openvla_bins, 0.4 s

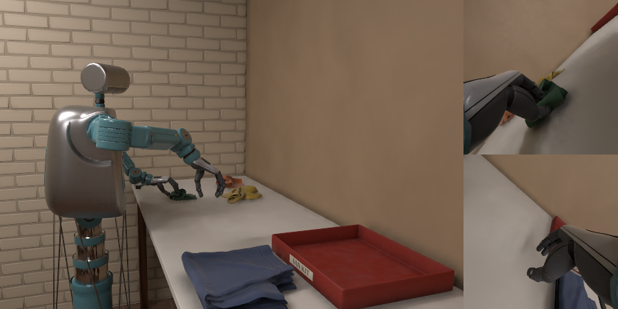R -82 140 1403, 0 99 14, 99 -2 17, 42, tips 16 19 124, 21 75 125, 4 75 125. L -305 207 2045, 59 79 14, -81 59 5, 10, tips 16 -34 124, 21 -59 125, 4 -60 126. Base. Camera 520, 1 -99 -14

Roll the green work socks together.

128 128 128 128 128 128 112 128 128 128 128 128 128 128 128 128 108 118 126 127 122 171 0 129 117 124 127 135 126 128 132 126 128 128 128
